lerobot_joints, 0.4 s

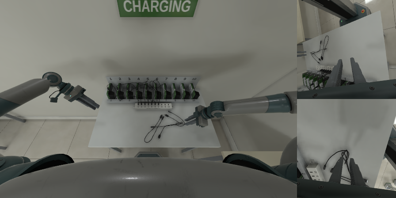R joints 82 62 -134 121 56 -31 -7, 400 -289 83, 7 33 -94, -98 20 0, 21. L joints 40 71 -54 106 107 -74 21, 454 352 222, -15 -55 -82, 0 83 -55, 27. Torso joints 911. Base. Head 0 56. Camera 126 0 804, 56 0 -83, 0 -100 0
{"right_j1.pos": 82.0, "right_j2.pos": 62.4, "right_j3.pos": -133.9, "right_j4.pos": 121.5, "right_j5.pos": 56.3, "right_j6.pos": -31.1, "right_j7.pos": -6.9, "right_grip.pos": 16, "left_j1.pos": 39.5, "left_j2.pos": 71.3, "left_j3.pos": -54.0, "left_j4.pos": 105.9, "left_j5.pos": 107.0, "left_j6.pos": -74.4, "left_j7.pos": 20.7, "left_grip.pos": 21, "t1.pos": 911.3, "forward.pos": 0.0, "left.pos": 0.0, "turn_left.pos": 0.0, "pan.pos": -0.1, "tilt.pos": 56.0}

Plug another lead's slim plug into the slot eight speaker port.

{"right_j1.pos": 77.4, "right_j2.pos": 61.9, "right_j3.pos": -129.6, "right_j4.pos": 119.6, "right_j5.pos": 57.0, "right_j6.pos": -32.1, "right_j7.pos": -9.6, "right_grip.pos": 16, "left_j1.pos": 39.5, "left_j2.pos": 71.3, "left_j3.pos": -54.0, "left_j4.pos": 105.9, "left_j5.pos": 107.0, "left_j6.pos": -74.3, "left_j7.pos": 20.7, "left_grip.pos": 21, "t1.pos": 911.7, "forward.pos": 0.0, "left.pos": -0.1, "turn_left.pos": 0.0, "pan.pos": -0.1, "tilt.pos": 55.9}
